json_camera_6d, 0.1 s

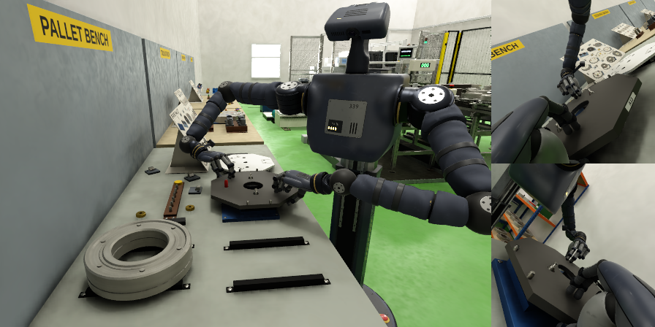R -69 52 1105, 45 89 -8, 64 -38 -67, 40, tips 15 13 125, 23 68 124, 6 68 122, -10 43 56, -22 42 51. L 123 102 957, -44 66 61, 64 71 -29, 40, tips 15 -14 124, 23 -69 124, 6 -70 123, -10 -43 56, -22 -42 51. Base. Camera 463, 0 -95 -32
{"right": {"position": [-0.069, 0.052, 1.105], "rotation": [0.625, -0.256, 0.738, 0.636, -0.381, -0.671], "gripper": 0.040, "thumb": [0.015, 0.013, 0.125], "index": [0.023, 0.068, 0.124], "middle": [0.006, 0.068, 0.122], "ring": [-0.010, 0.043, 0.056], "little": [-0.022, 0.042, 0.051]}, "left": {"position": [0.123, 0.102, 0.957], "rotation": [0.623, -0.261, 0.738, 0.645, 0.705, -0.295], "gripper": 0.040, "thumb": [0.015, -0.014, 0.124], "index": [0.023, -0.069, 0.124], "middle": [0.006, -0.070, 0.123], "ring": [-0.010, -0.043, 0.056], "little": [-0.022, -0.042, 0.051]}, "base": [0.000, 0.000, 0.000]}

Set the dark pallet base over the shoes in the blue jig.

{"right": {"position": [-0.069, 0.052, 1.104], "rotation": [0.625, -0.255, 0.738, 0.638, -0.379, -0.670], "gripper": 0.068, "thumb": [0.015, -0.001, 0.124], "index": [0.024, 0.089, 0.125], "middle": [0.006, 0.089, 0.124], "ring": [-0.010, 0.042, 0.060], "little": [-0.022, 0.041, 0.054]}, "left": {"position": [0.123, 0.101, 0.956], "rotation": [0.623, -0.261, 0.738, 0.646, 0.703, -0.297], "gripper": 0.068, "thumb": [0.015, 0.001, 0.123], "index": [0.023, -0.090, 0.125], "middle": [0.006, -0.090, 0.125], "ring": [-0.010, -0.042, 0.059], "little": [-0.022, -0.041, 0.054]}, "base": [0.000, 0.000, 0.000]}
